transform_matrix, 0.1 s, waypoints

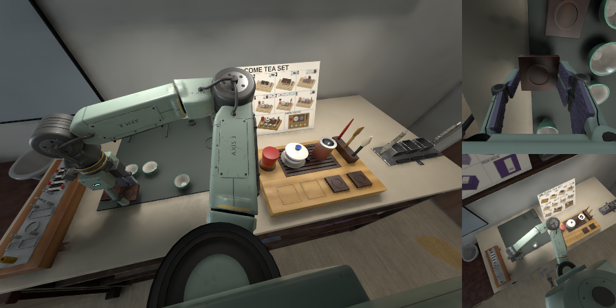R 520 275 68, 0 0 -100, 100 1 0, 57. Base. Head -11 50. Camera 235 -15 528, 63 -12 -77, -19 -98 0
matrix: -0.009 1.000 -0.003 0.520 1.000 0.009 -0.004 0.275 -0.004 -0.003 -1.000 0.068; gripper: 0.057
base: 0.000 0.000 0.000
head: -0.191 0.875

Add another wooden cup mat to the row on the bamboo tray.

matrix: -0.001 1.000 -0.003 0.518 1.000 0.001 0.002 0.275 0.002 -0.003 -1.000 0.070; gripper: 0.052
base: -0.053 0.000 0.002
head: -0.192 0.869
